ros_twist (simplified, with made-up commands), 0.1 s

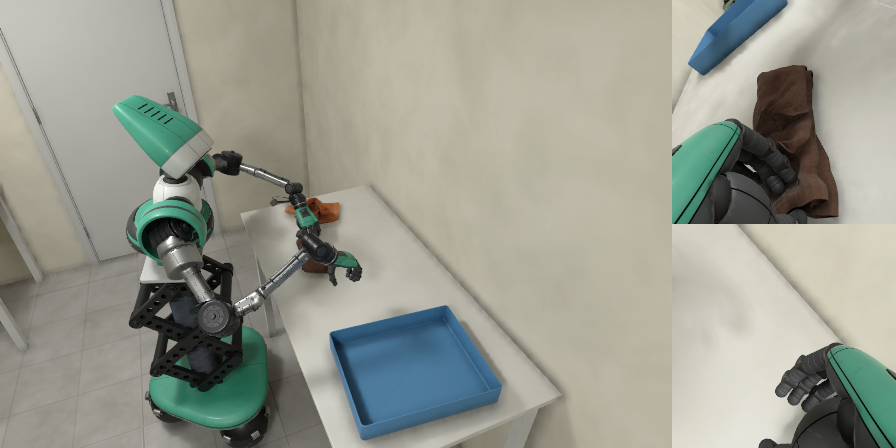R 543 -284 161, 0 0 -100, 88 47 1, 41, tips 15 19 124, 21 74 125, 4 75 125, -12 75 121, -28 77 109. L 465 135 18, 5 -10 -99, -31 94 -11, 22, tips 15 -24 125, 21 -62 125, 4 -60 126, -12 -60 122, -28 -61 109. Base. Camera 375 -1350 1123, 12 81 -57, 99 -16 -3

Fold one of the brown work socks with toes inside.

right_twist: {linear: {x: 0.000, y: 0.000, z: 0.000}, angular: {x: 0.00, y: 0.00, z: 0.00}}
right_gripper: {position: 0.040}
right_thumb: {thumb_x: 0.000, thumb_y: 0.000, thumb_z: 0.000}
right_index: {index_x: 0.000, index_y: 0.000, index_z: 0.000}
right_middle: {middle_x: 0.000, middle_y: 0.000, middle_z: 0.000}
right_ring: {ring_x: 0.000, ring_y: 0.000, ring_z: 0.000}
right_little: {little_x: 0.000, little_y: 0.000, little_z: 0.000}
left_twist: {linear: {x: 0.001, y: -0.013, z: 0.004}, angular: {x: 0.00, y: 0.00, z: 0.00}}
left_gripper: {position: 0.012}
left_thumb: {thumb_x: 0.000, thumb_y: -0.016, thumb_z: 0.001}
left_index: {index_x: 0.000, index_y: 0.013, index_z: 0.005}
left_middle: {middle_x: 0.000, middle_y: 0.020, middle_z: 0.000}
left_ring: {ring_x: 0.000, ring_y: 0.015, ring_z: 0.000}
left_little: {little_x: 0.000, little_y: 0.016, little_z: 0.000}
cmd_vel: {linear: {x: 0.000, y: 0.000}, angular: {z: 0.00}}
